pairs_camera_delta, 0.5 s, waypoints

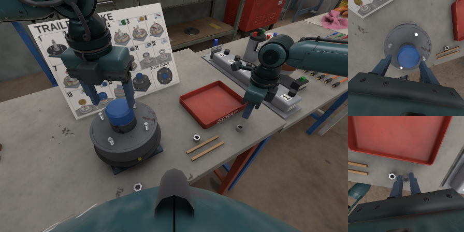R 239 -12 550, 1 67 75, 57 -62 55, 18. L -141 -36 391, 1 67 75, 99 8 -8, 74. Base. Camera 451, 0 -66 -75

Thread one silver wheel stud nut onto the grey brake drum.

R: position x=-119 y=+0 z=-67 rotation rx=-0.6 ry=-33.4 rz=-36.9 grip=-4 | L: position x=-30 y=-5 z=-7 rotation rx=-0.2 ry=-32.4 rz=-36.0 | base forward=+0 left=+0 turn_left=+0.1
